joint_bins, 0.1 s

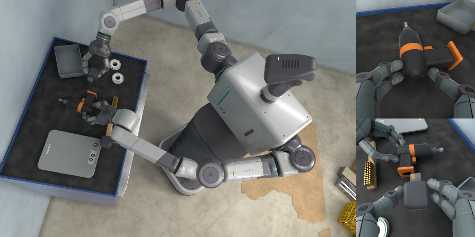R joints 99 111 -104 101 -53 51 -153, 461 -540 84, 59 42 -69, 58 -82 0, 35, tips 0 -25 144, 12 27 146, -12 27 146. L joints 77 -21 -80 42 -109 37 -95, 552 -410 30, 32 -71 -63, -91 -42 0, 41, tips 0 30 145, 12 -29 146, -12 -28 146. Torso joints 281. Camera 704 28 1142, -38 -16 -91, -78 58 23

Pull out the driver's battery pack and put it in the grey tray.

128 130 130 129 121 122 140 41 128 128 128 128 128 128 128 128 128 129 128 128 129 128 128 129 86 128 130 128 128 126 128 128 126 128 128
